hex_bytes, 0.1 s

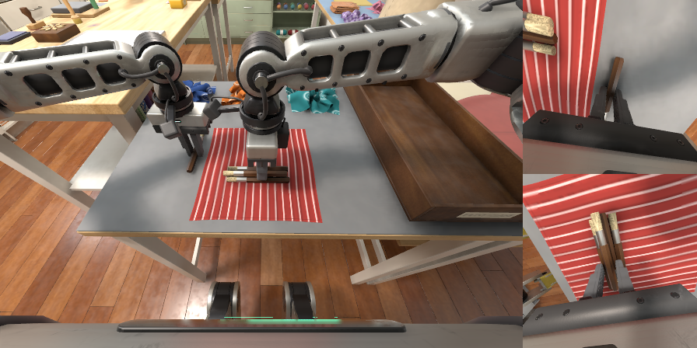R 2 314 252, 0 100 0, 1 0 100, 22. L -165 335 327, 0 100 0, -100 0 5, 14. Base. Head 0 53. Camera 347, 0 80 61, 100 0 0

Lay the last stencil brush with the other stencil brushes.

7F37FE78D7E38007ABC3C80D80D7B380080078EEE1800800800800800
